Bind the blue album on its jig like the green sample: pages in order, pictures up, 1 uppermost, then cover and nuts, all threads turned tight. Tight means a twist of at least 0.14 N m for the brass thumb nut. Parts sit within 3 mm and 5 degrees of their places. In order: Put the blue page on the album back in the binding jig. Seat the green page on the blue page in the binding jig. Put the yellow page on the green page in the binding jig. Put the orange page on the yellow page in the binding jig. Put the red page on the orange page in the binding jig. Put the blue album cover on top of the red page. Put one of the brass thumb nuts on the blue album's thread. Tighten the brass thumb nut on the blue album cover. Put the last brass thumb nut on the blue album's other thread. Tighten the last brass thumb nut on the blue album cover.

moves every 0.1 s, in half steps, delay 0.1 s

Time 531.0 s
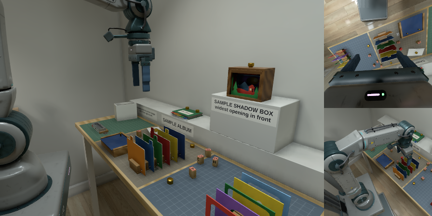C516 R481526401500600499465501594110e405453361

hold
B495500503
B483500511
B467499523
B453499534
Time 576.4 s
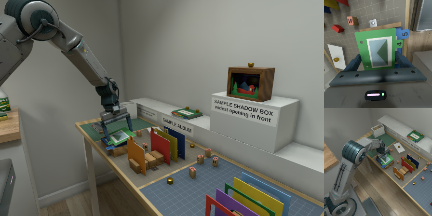C516 R450590453516598508416518448099e415477385

R484496495489494519500
R483498497490494517500
R486500496489494514500
R488498497490494513500
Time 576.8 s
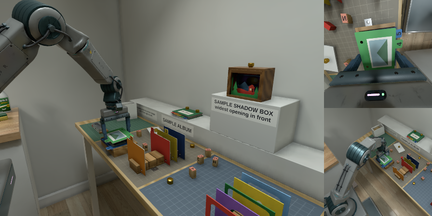C516 R447589453505600501417505444099e420480384

hold
R498500499
hold
hold
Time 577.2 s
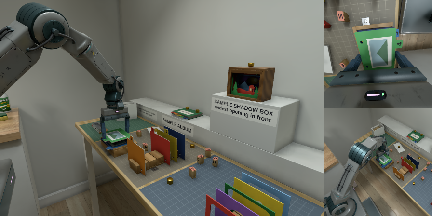C516 R446589452499600497418497442099e421482385

hold
R500504500
R500510500
R500516500
R499518497501500498500
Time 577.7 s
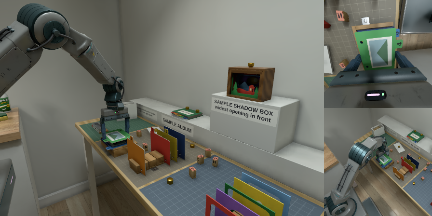C516 R446590452499600497418498442099e422483385

R499518497504500498500
R500516500505500496500
R500510500
R500504500
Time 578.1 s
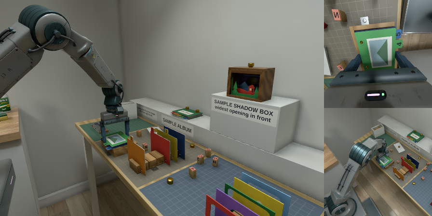C516 R446593452501600499418500442099e422483386

hold
hold
R500500500500500500511
hold
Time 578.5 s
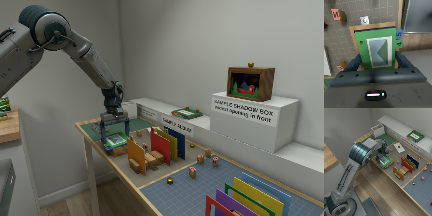C516 R446594452501600499418501442099e422483386

hold
hold
R500494500
R500482500
R500464500
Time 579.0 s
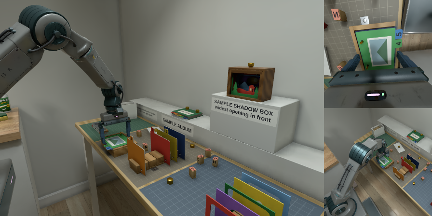C516 R446594452501600499418501442110e422483386

R500444500
R500438500
R500452500
R500472500
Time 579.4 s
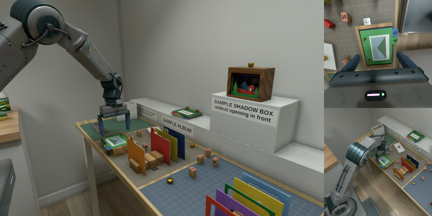C516 R446585452501600499418501442110e419479383

hold
hold
hold
hold
hold
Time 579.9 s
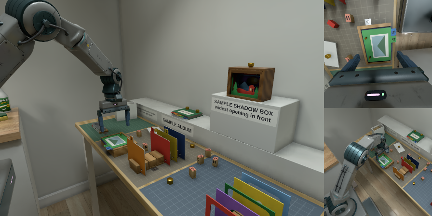C516 R446580452501600499418501442110e418478382

R509484496495500497460
R521464492491500495460
R541438482486500489460
R560426473480500486460
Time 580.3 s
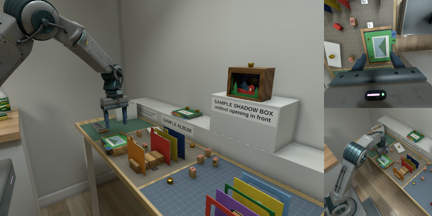C516 R448577452503600496418500442070e417477382

R583434463477500484471
R600454457477498484500
R610474452479498485500
R613486451480500486500
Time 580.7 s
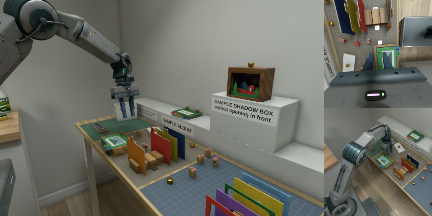C516 R466563443515597480419500442026e416477382

R614490449480500486500
R613494451480500486500
R610506452480500486500
R601522456480500486500
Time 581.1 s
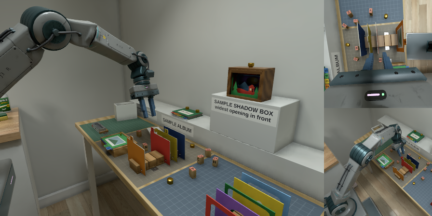C516 R486561434522592469418500442026e423484385

R575532468486498489500
R545530480491498492500
R520518491
hold
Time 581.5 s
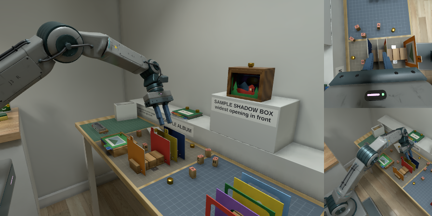C516 R503567427529586459419499442026e429492388

hold
hold
hold
R500508500
R500518500
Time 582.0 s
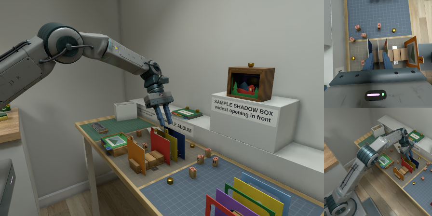C516 R503567427529586459419500442026e429493388

R498528499
R498530499
R500526500
R500520500
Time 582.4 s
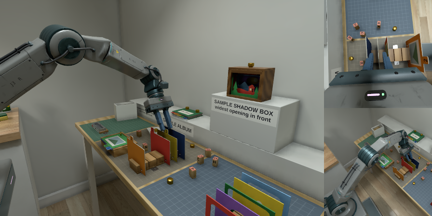C516 R503573427529586459419500442026e430494389

R500512500
hold
hold
R500498500500500500474
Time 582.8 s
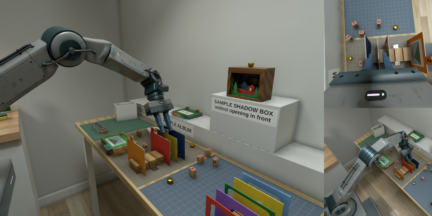C516 R503575427529586459419500442026e431495389

hold
hold
R500500500
R500498500
R500484500
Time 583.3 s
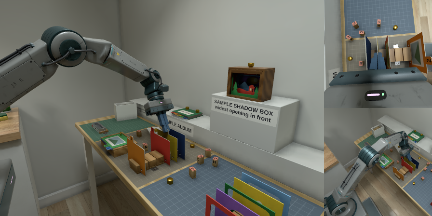C516 R503575427529586459419500442001e431495389

R499466502501500498500
R495444501502500497500
R488430504504500493500
R474420508509500485500
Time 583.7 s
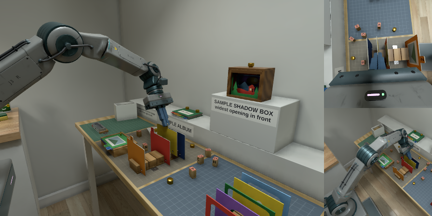C516 R503568427530586459419501442001e429492388

R459416515516500477500e443424463
R446418517521500473500
R440428518522500471500
R430448523523500469500
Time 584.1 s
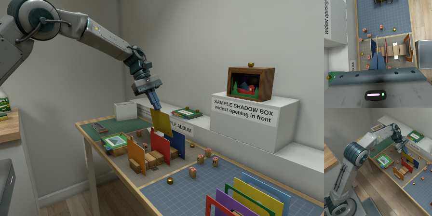C516 R494550430545584470421522443001e418478382

R419468526522500471500
R409490527522500471500
R405506530521502473500
R402518532519502472500
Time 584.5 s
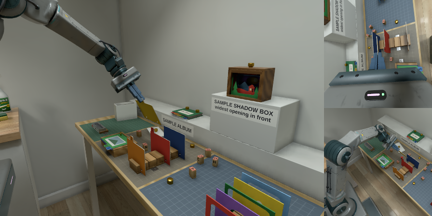C516 R477545436563576483429547448001e401466377

R403526530518500474500
R406538525520500475500
R412548522520502475500
R420560517520502475500
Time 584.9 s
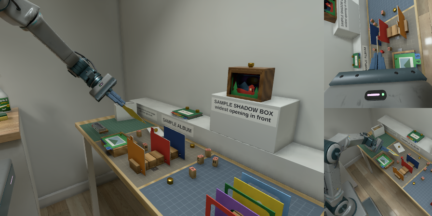C516 R457551442577564493440567456001e390462378

R426568514520500475500
R435574508519500476500
R443574506517500480500e503540569
R459560503512502484500
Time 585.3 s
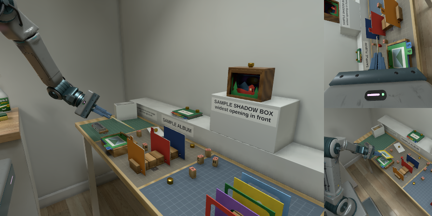C516 R443565445587549501454582466001e386466388

R476540502509500489500
R489520498
hold
hold
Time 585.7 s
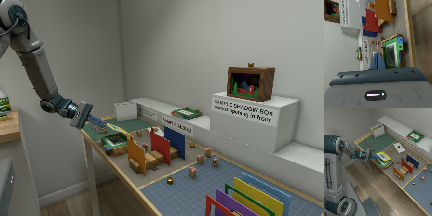C516 R438572446590543504460587471001e387472398

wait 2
R501506498502502497500
R499512497504502493500
R495524497507500488500
R493532496511500486500
